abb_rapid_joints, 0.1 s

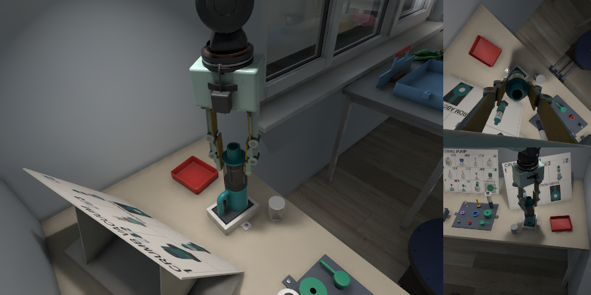R joints 36 51 73 0 56 -71, 800 -552 188, 0 0 -100, -57 82 0, 56. Torso joints 150. Camera 1076 -194 608, -43 -64 -64, -78 61 -8
MoveAbsJ [35.6,50.9,73.2,0.0,55.9,-70.7], vmax, fine, tool0;
g_MoveTo 56.5;
Set_torso [150.0];

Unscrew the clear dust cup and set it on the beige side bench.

MoveAbsJ [35.7,50.9,73.1,0.0,56.0,-90.9], vmax, fine, tool0;
g_MoveTo 45.4;
